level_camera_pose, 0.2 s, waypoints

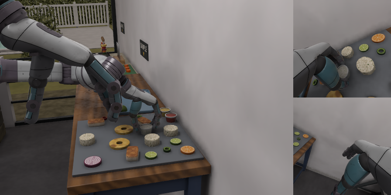R -139 184 466, 1 100 0, 100 -1 9, 119, tips 21 -14 152, 30 130 154, 6 130 155. L -20 451 973, 0 100 0, -90 1 -43, 44, tips 22 -26 153, 34 -90 155, 9 -91 154. Camera 496, -1 33 94, 100 3 0
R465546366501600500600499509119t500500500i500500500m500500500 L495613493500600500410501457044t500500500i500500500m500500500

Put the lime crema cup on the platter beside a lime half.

L495609493500600501410501457028t500497500i500502499m500502499
